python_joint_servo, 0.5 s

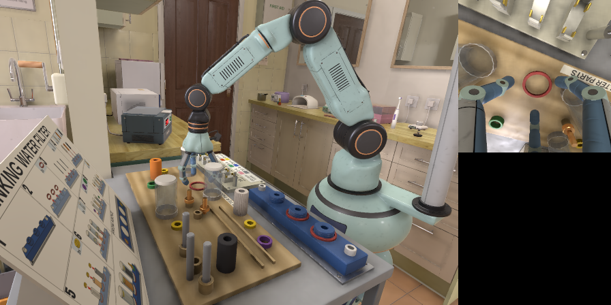R joints 27 22 102 5 47 -111, 414 -224 48, 0 -1 -100, 16 99 -1, 74, tips 0 -45 147, 39 23 147, -39 23 147. Torso joints 221. Base. Camera 719 475 382, -49 -82 -31, -87 50 6
arm.servo_j([0.477, 0.379, 1.788, 0.094, 0.821, -1.945])
arm.gripper.move(0.074)
arm.move_thumb(0.000, -0.045, 0.147)
arm.move_index(0.039, 0.023, 0.147)
arm.move_middle(-0.039, 0.023, 0.147)
torso.move(0.221)
base.move(0.000, 0.000, 0.000)

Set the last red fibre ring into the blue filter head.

arm.servo_j([0.471, 0.398, 1.796, 0.095, 0.791, -1.941])
arm.move_thumb(0.000, -0.044, 0.146)
